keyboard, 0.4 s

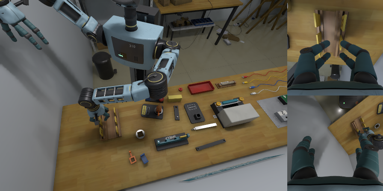R -463 338 484, 0 100 0, 93 0 -37, 112, tips 19 -66 131, 19 66 131, -19 66 131, -19 -66 131. L -237 718 308, 1 100 1, -96 1 -28, 24, tips 19 20 131, 19 -20 131, -19 -20 131, -19 20 131. Base. Camera 860, 1 84 54, 100 -1 0

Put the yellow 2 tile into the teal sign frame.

L> a9 f9 w2 e2 x1
